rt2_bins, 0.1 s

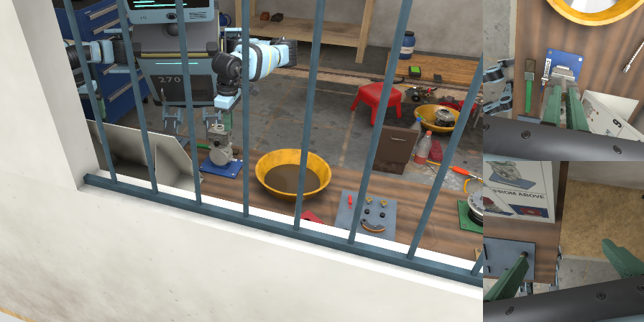R 496 -284 167, -1 -1 -100, 0 -100 1, 110. L 596 220 178, 0 -1 -100, 94 -35 1, 9. Base. Camera 1686 266 846, -80 0 -60, 0 100 -1

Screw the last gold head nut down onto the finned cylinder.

0 128 128 128 128 128 128 0 129 128 128 128 128 83 255 128 128 128
